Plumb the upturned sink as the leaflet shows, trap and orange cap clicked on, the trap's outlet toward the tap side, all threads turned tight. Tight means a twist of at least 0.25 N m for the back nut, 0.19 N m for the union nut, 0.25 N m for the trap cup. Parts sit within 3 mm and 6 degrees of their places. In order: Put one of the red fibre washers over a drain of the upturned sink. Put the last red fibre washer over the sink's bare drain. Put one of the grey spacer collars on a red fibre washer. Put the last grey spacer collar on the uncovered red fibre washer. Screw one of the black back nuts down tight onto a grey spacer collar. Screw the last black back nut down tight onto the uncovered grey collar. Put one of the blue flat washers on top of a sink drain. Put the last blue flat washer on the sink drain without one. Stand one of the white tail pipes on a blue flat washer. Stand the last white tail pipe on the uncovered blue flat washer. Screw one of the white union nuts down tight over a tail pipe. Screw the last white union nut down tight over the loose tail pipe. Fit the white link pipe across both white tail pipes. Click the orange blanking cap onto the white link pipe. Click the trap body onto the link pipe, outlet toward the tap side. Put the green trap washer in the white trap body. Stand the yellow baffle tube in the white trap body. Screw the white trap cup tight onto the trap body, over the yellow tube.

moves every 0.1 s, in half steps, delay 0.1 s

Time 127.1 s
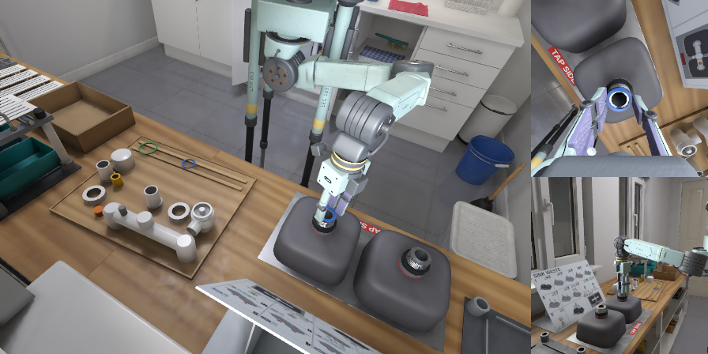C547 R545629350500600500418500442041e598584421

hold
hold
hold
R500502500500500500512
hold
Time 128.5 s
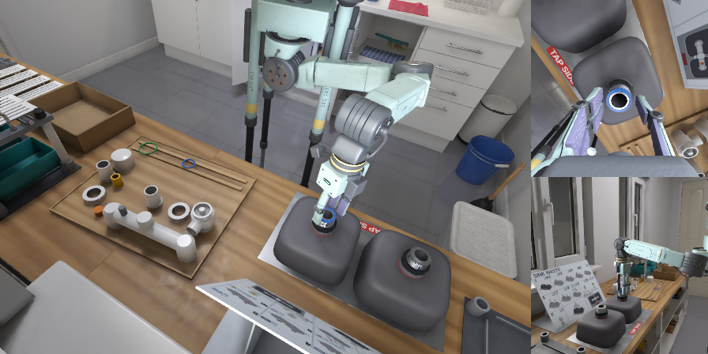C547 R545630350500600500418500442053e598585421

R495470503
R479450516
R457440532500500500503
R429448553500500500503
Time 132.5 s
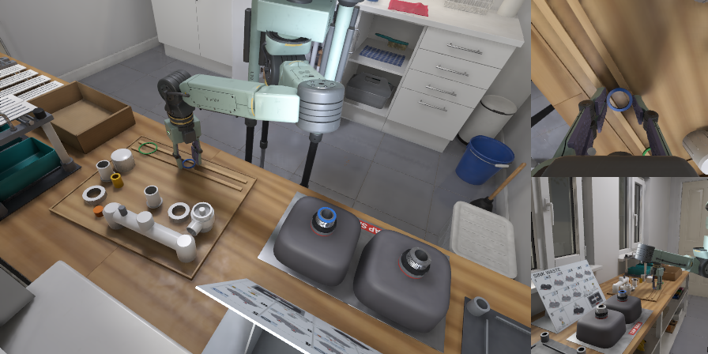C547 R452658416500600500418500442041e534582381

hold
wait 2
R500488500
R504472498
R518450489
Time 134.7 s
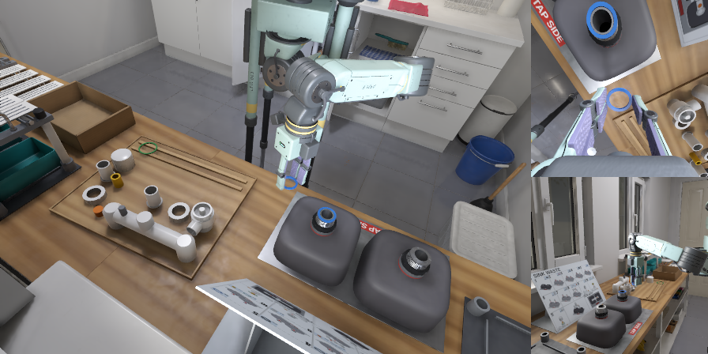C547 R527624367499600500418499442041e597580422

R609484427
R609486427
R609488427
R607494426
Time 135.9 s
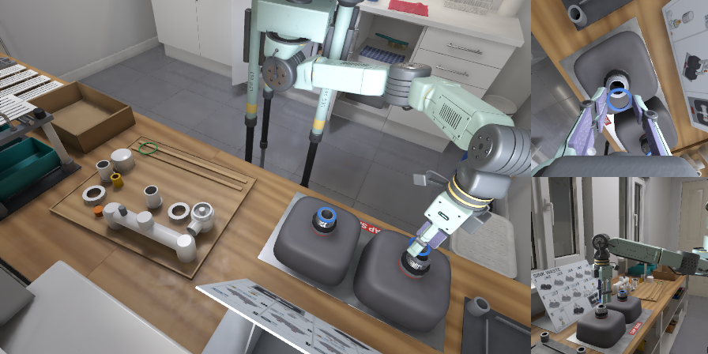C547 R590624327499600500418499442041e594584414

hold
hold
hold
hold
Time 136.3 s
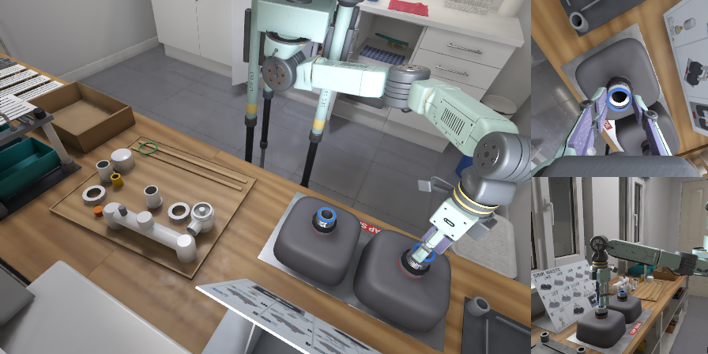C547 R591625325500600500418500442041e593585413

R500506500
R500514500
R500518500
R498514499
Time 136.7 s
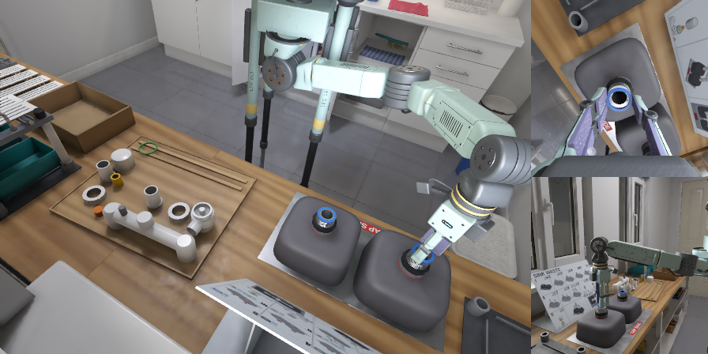C547 R591628325500600500418500442041e593586414

R498512499
R500510500
hold
hold
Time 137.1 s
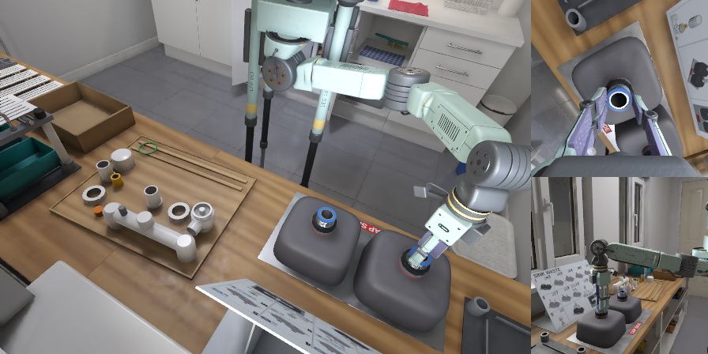C547 R591629325500600500418500442041e594587414

hold
R500504500500500500512
hold
hold
hold
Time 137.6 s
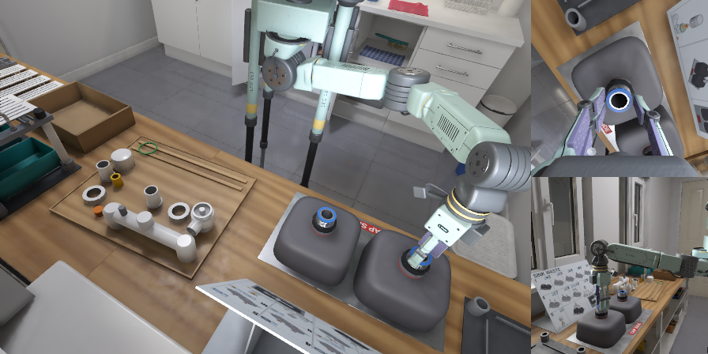C547 R591630325500600500418500442049e594587414

R500498500
hold
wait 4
R500488500
R496472502
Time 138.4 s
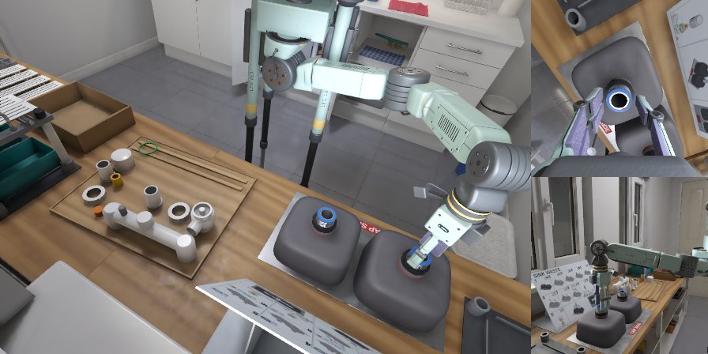C547 R591629325500600500418500442053e594586414

R479452506
R460438513500500500494
R430442524
R401454534
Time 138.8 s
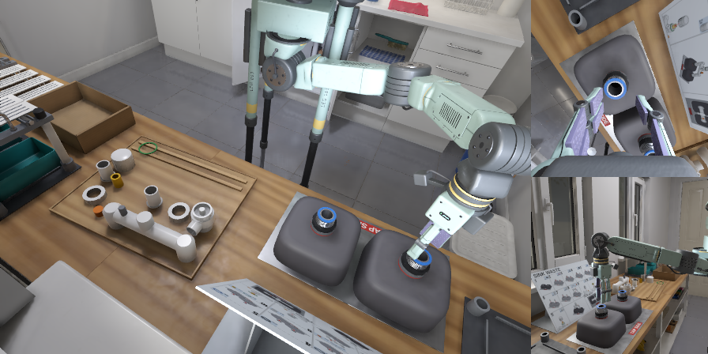C547 R587620327500600499418500442053e593582414

R385474539
R383490539
R380506540
R380514540
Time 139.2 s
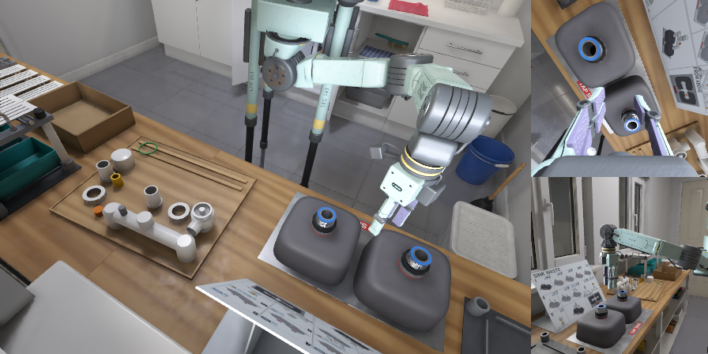C547 R564614334501600499418500442047e593578416

R380520540
R377524540
R381524538
R380526540
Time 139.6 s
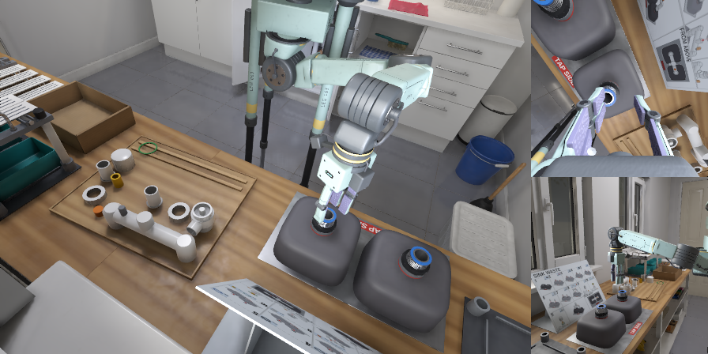C547 R539617343501600499418500442047e591578414

R381524538
R380526540
R380526540
R383526539
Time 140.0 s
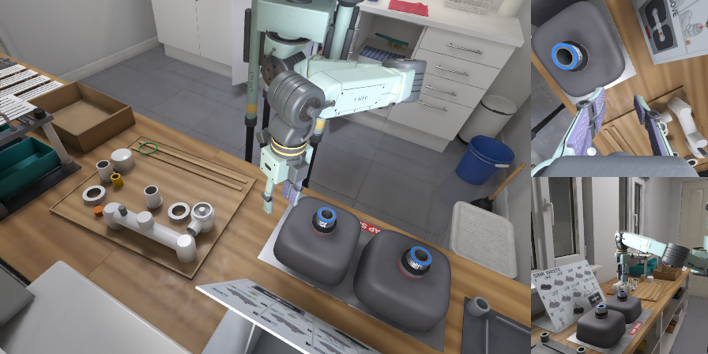C547 R513623351501600499418500442047e583577406

R381524538e437490454
R380526540
R383524539
R385526539
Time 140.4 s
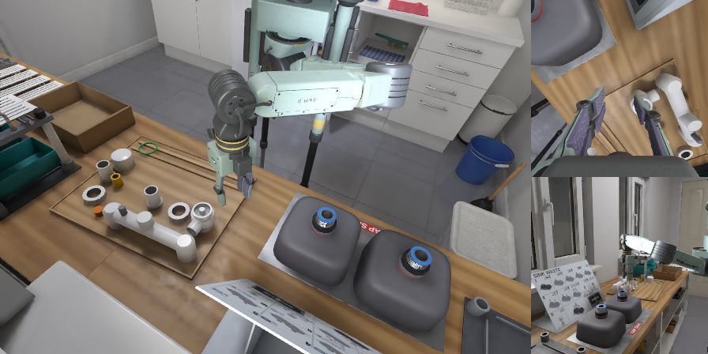C547 R484629361501600500418500442047e565576393

R384526538
R381526538
R384524538
R385524539
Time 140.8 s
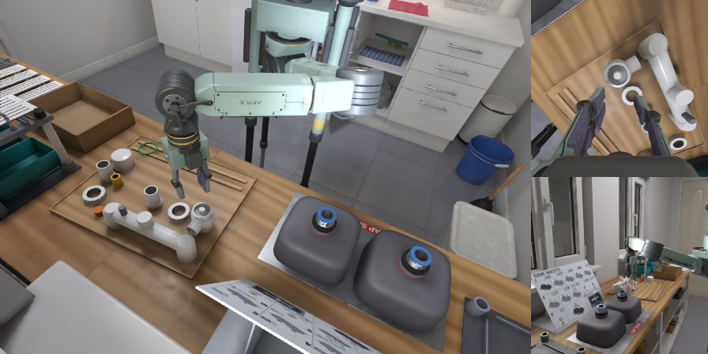C547 R463634368501600500418500442047e551576386

R396524535
R413520528
R439514519
R461508512
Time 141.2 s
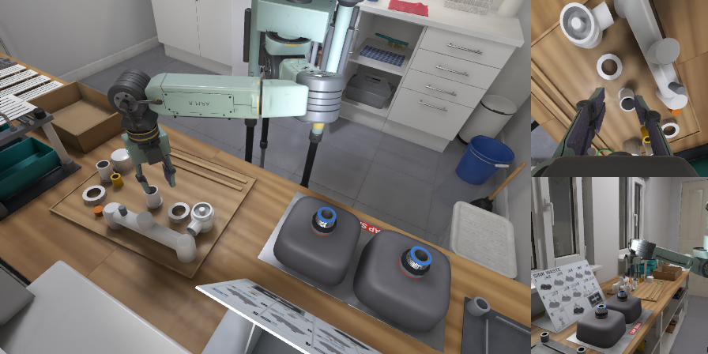C547 R439639376501600500418500442047e527578381

hold
R497500500
hold
hold
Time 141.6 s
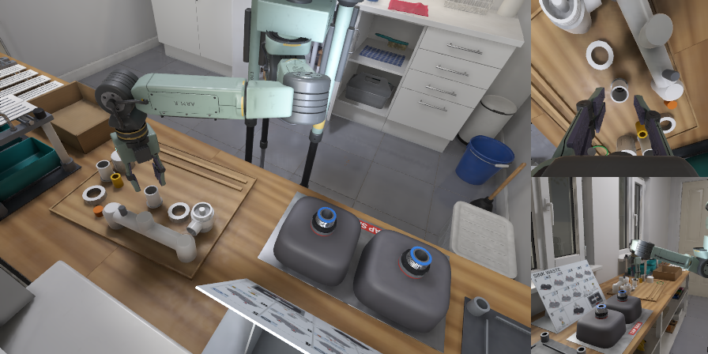C547 R436640377500600500418500442047e526578381

hold
R500510500
R500522500
R500540500
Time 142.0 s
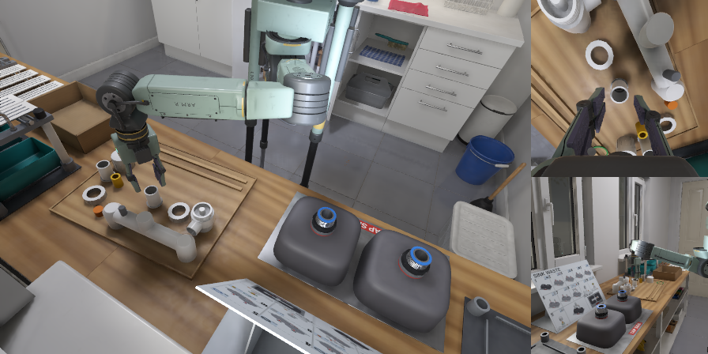C547 R436641377500600500418500442047e526578381

R500550500
R500548500
R500534500
R499526502
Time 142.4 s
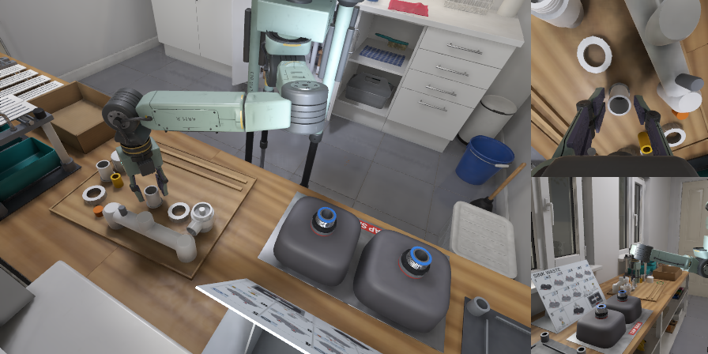C547 R435651377500600500418500442047e526583380

R500518500
R500510500
hold
hold
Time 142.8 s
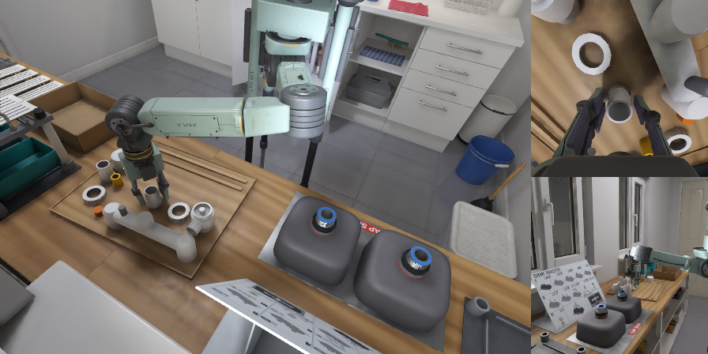C547 R435654377500600500418500442047e526585380

R500500500500500500481
hold
hold
hold
hold
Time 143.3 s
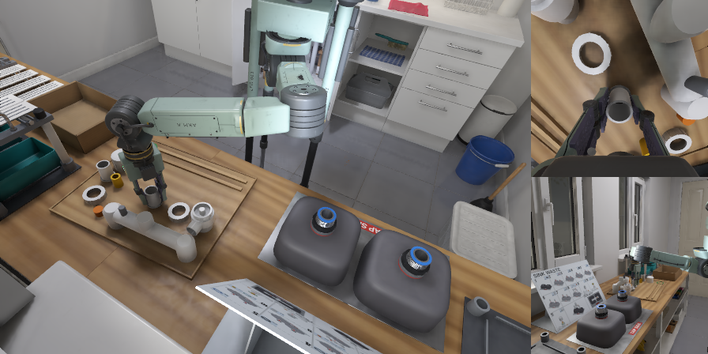C547 R435654377500600500418500442034e526585380

hold
R500500500500500500492
hold
hold
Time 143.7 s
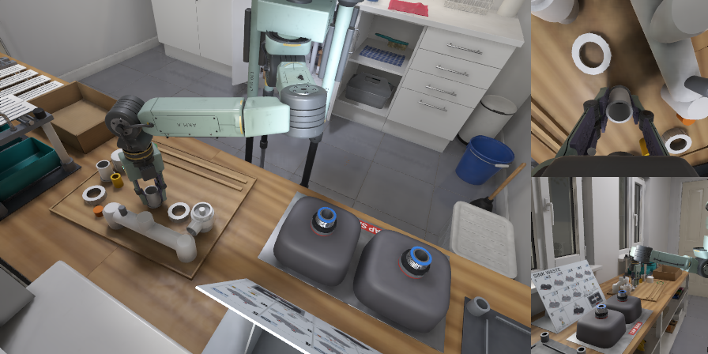C547 R435654377500600500418500442033e526585380

R500500500500500500504
hold
hold
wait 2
R500486500
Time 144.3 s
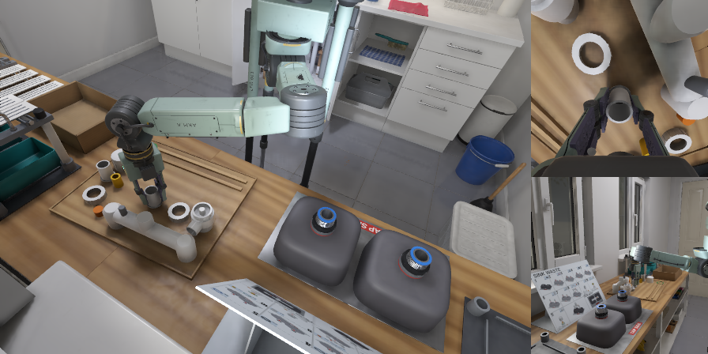C547 R435654377500600500418500442033e526585380

R504470498
R521446494
R543428489
R572422483
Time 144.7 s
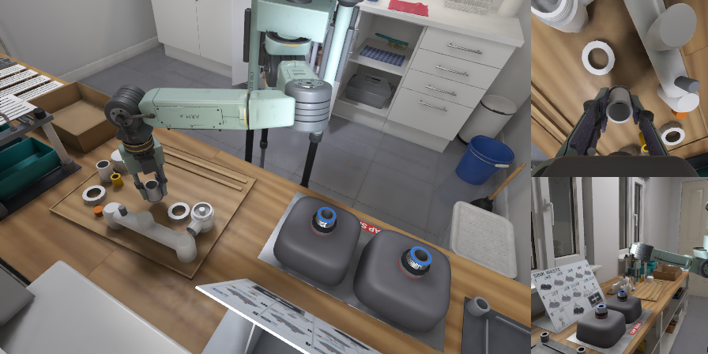C547 R440644376500600499418499442033e530579381

R596426477
R610438473
R617448471
R620454470
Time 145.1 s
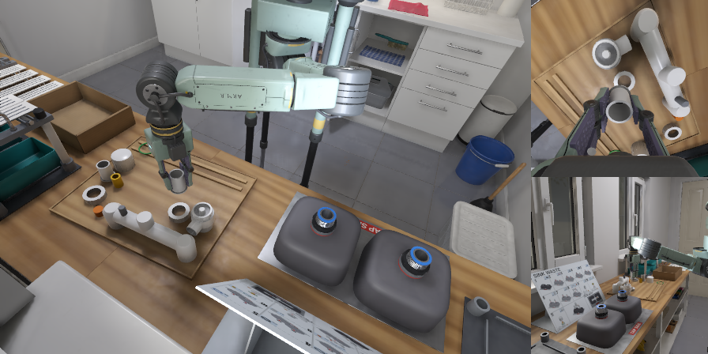C547 R462630370499600499418499442033e551574387

R621458469
R624462469
R628464467
R627468468
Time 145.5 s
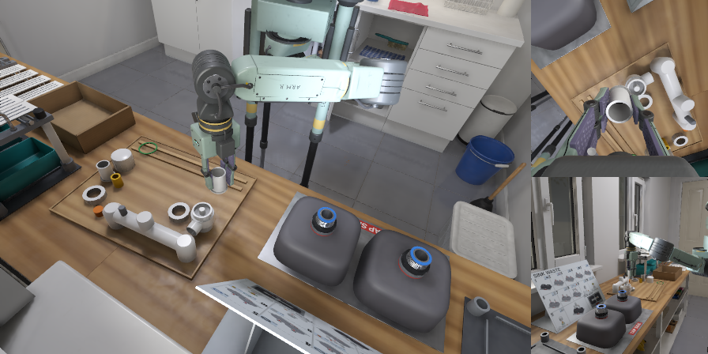C547 R488621364499600499418499442033e572573398

R627470468
R628474467
R627478468
R628486467
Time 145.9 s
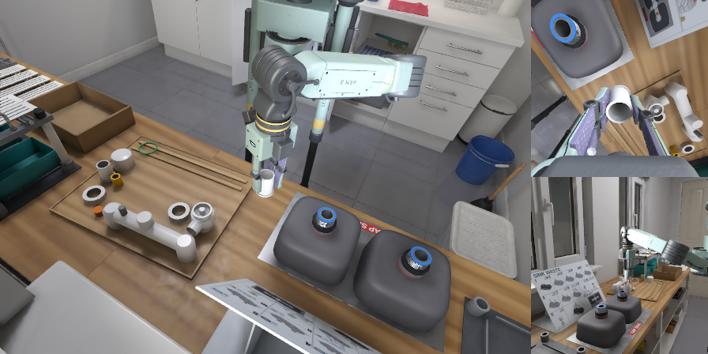C547 R512616358499600500418499442033e583575407

R624492469
R615504472e538506545
R597514475e525482545
R565516482e515484531
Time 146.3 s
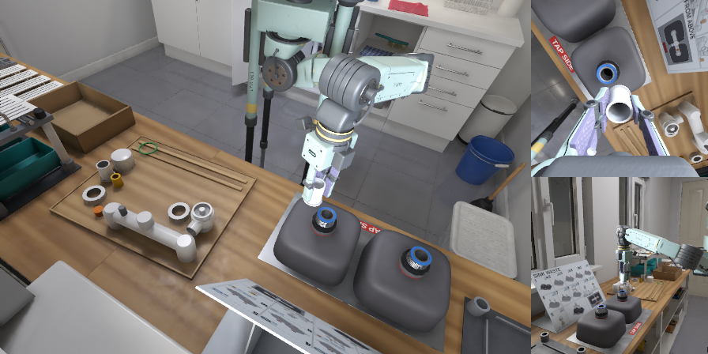C547 R537615352499600500418499442033e594578417

R539512488e508496515
R515508494
hold
R500500500
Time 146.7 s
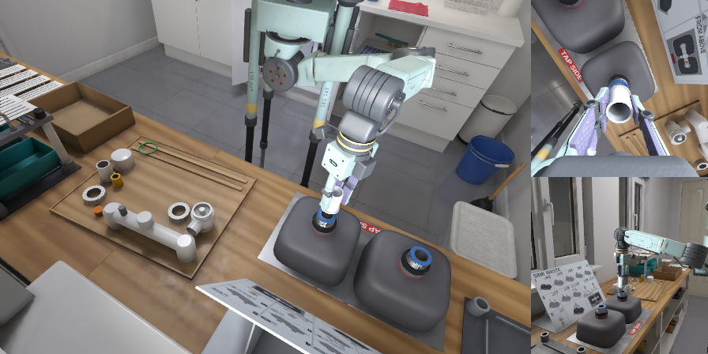C547 R545617350500600500418500442033e596576422

hold
hold
R500510500
R499520502
R499526502
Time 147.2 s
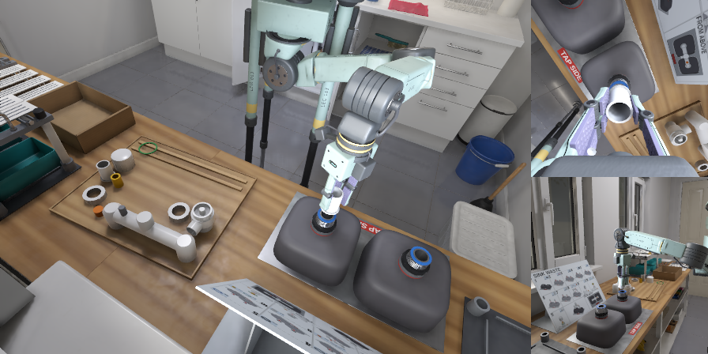C547 R545619350500600500418500442033e596576422

R500524500
R500520500
R500516500
R500512500
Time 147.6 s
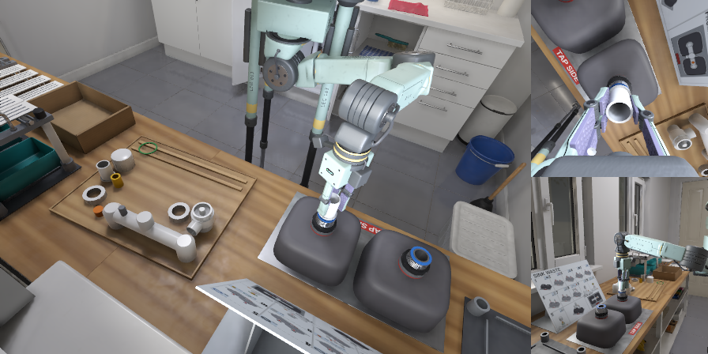C547 R545624350500600500418500442033e597579422

R500512500
hold
R500504500
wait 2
R500504500500500500512
hold
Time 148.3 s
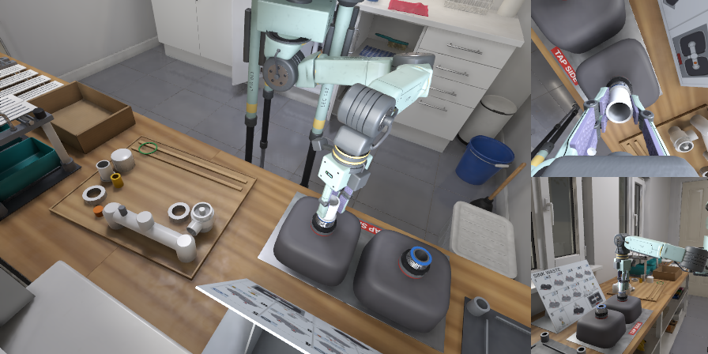C547 R545625350500600500418500442033e597580422

hold
hold
hold
hold
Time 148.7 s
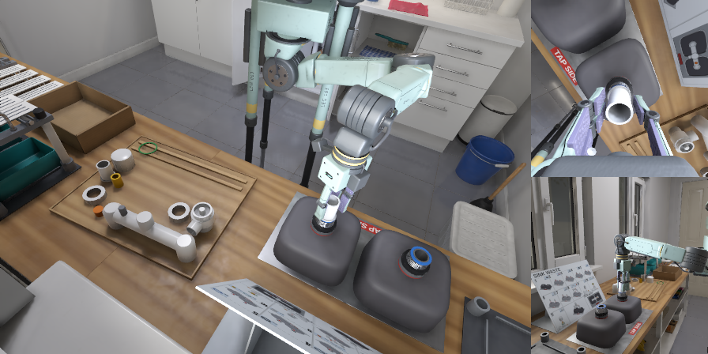C547 R545625350500600500418500442045e597580422

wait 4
R500488500
R500474500
R500454500
R497440500500498500500
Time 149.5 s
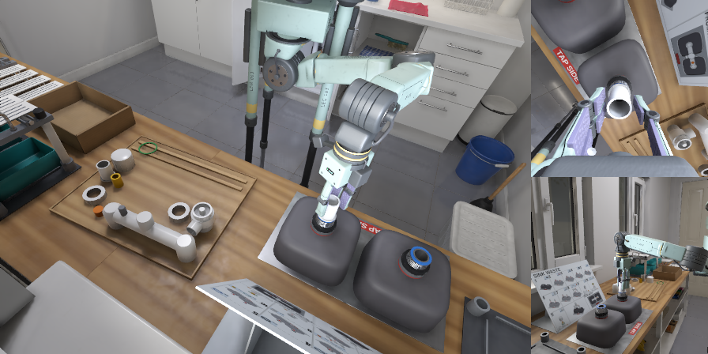C547 R545622350500600500418500442045e597579422

R486432504500486500500
R471432509500470500503
R438440521500456500500
R409452530500448500500
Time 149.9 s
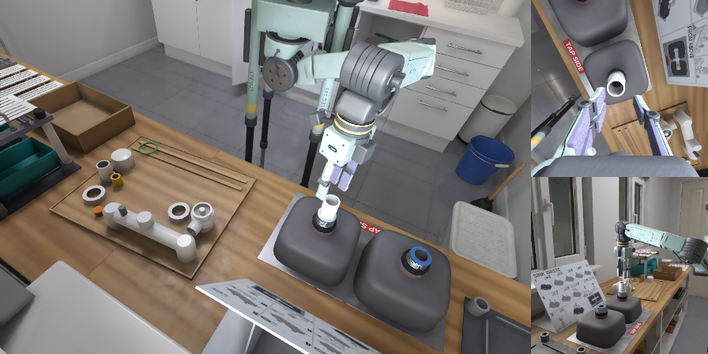C547 R538606352500600499431499427048e592568421

R391474536503444500500
R384492538502442501500e459476468
R383510539500442500500e462504452
R385522539500444500500e460512448
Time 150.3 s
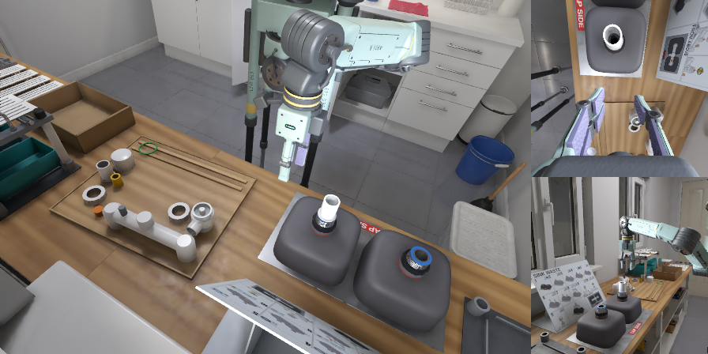C547 R514603360501600500467500406048e583563414

R385530539500442503500e453514444
R387534538500442503500e448520440
R385538539500442503500e438518440
R387538538500442500500e431522439
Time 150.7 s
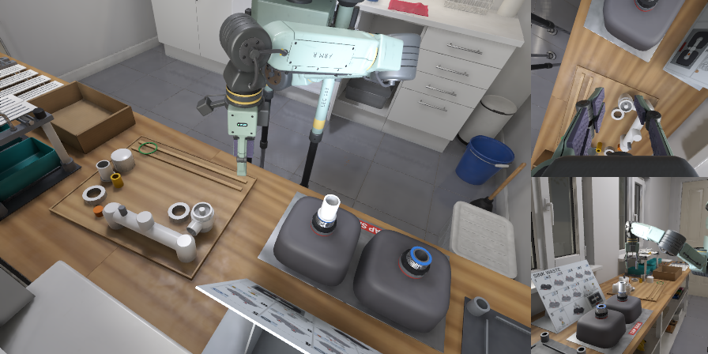C547 R489610368500600500509500400048e571565402

R387538538500442500500e423512445
R388538536500442503500e418518449
R388536536500442503500e413514455
R384538538500442503500e403524454
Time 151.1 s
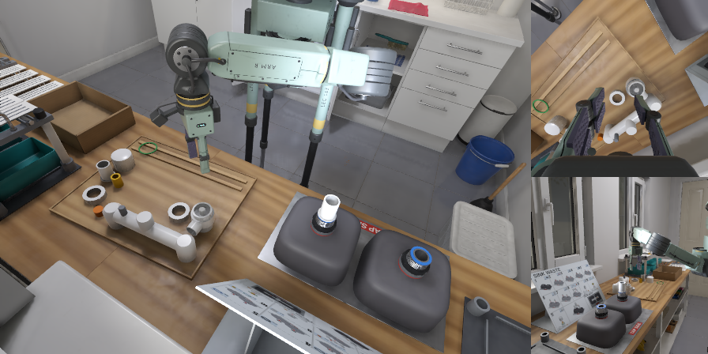C547 R468618375500600500545500411048e558568393

R388536536499444502500e402516464
R387536538499442502500e397510473
R388534536499442502500e392522476
R387536538499440502500e388522484
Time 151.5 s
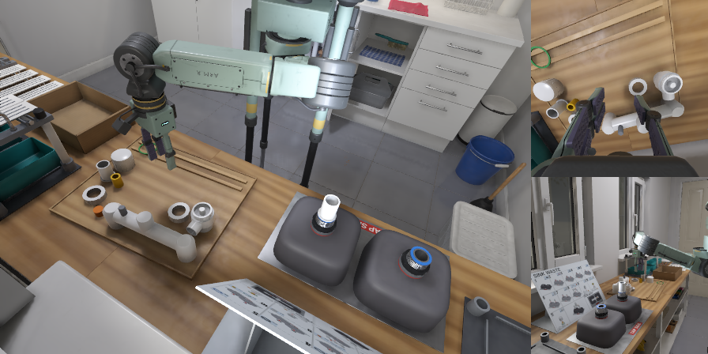C547 R444625383501600500577499437048e537571385

R388538536499442502500
R388534536500444503500
R385534536500442503500
R388534533499442502500
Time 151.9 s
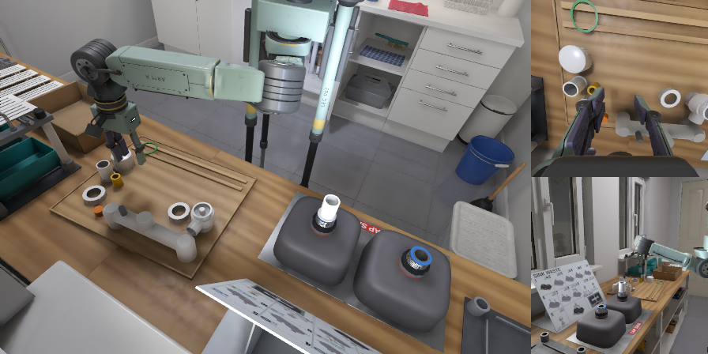C547 R419633392500600500597500474048e512574383

R402530529499448502500
R416524525499456502500
R443516515499470502500
R467510508500482503500
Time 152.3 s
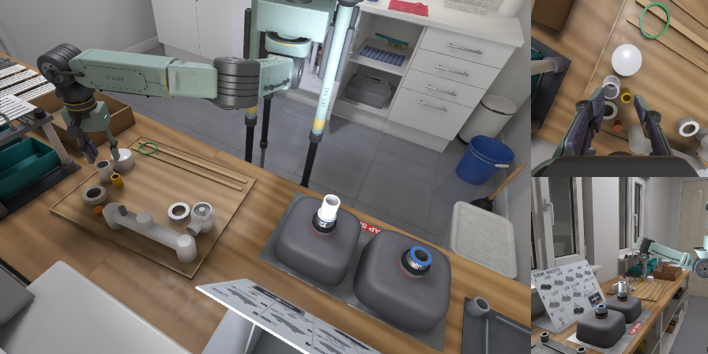C547 R400639398501600500600499509048e491576388

R485504503500492503500
hold
hold
hold
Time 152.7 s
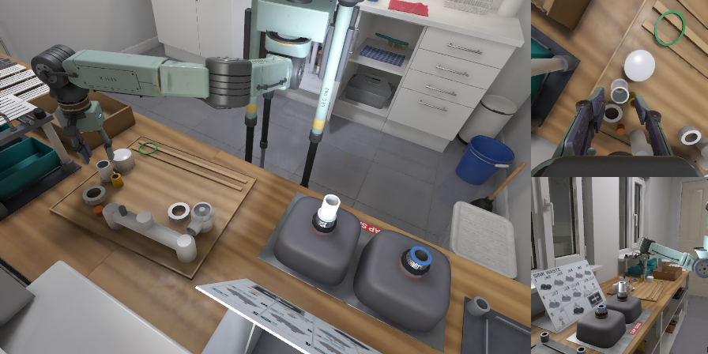C547 R397640399500600500599500514048e486577390

hold
hold
R501510498
R501522498
R500540500
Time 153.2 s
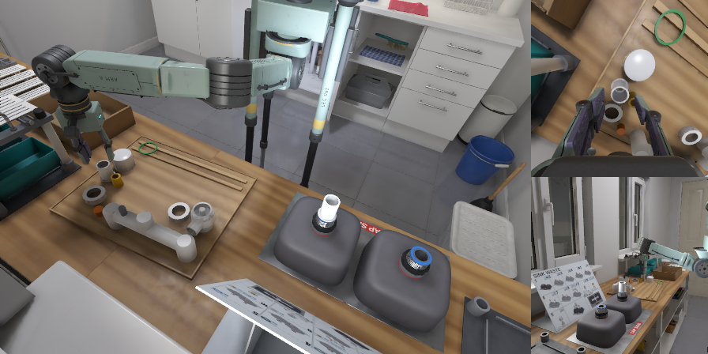C547 R397641399500600500599500514048e487577390

R500550500
R500546500
R500536500
R500526500
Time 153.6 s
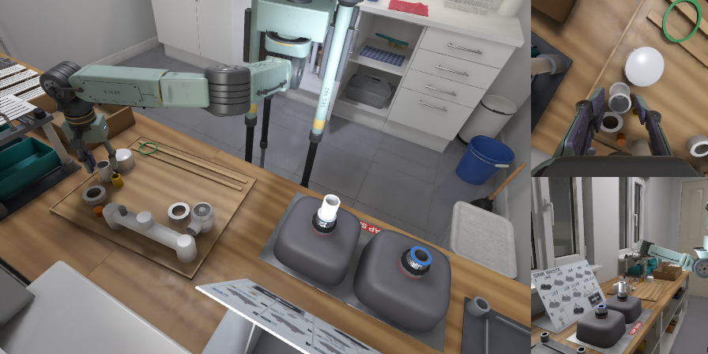C547 R397650399500600500599500514048e486581389

R500518500
R500510500
hold
hold
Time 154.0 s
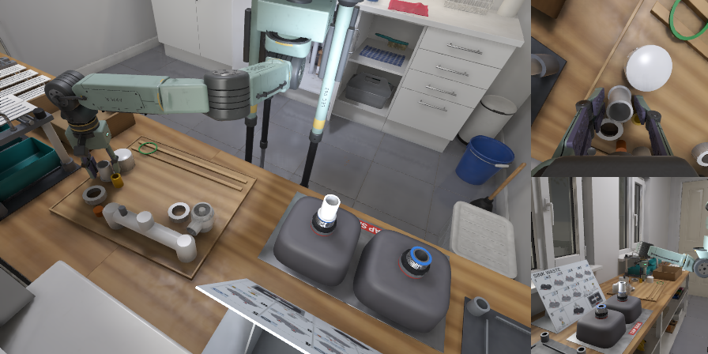C547 R397654399500600500599500514048e486583388

R500500500500500500480
hold
hold
hold
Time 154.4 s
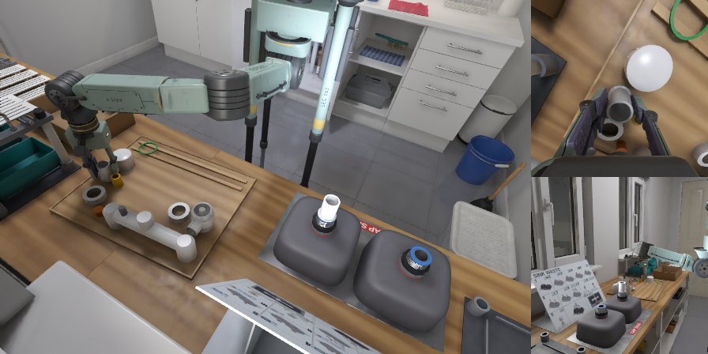C547 R397654399500600500599500514037e486583388

hold
hold
R500500500500500500492
hold
